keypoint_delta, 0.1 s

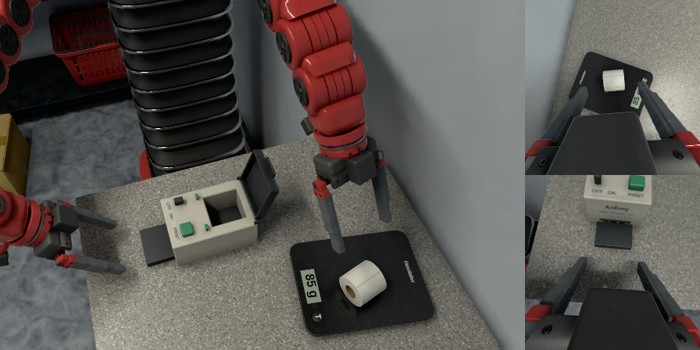R -246 736 390, 57 80 20, 33 0 -95, 80. L 156 613 356, 28 87 -41, -83 1 -56, 80. Camera 1693, 1 80 59, 100 -2 0

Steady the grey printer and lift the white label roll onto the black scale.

R501501501500499499501499499 L498499499
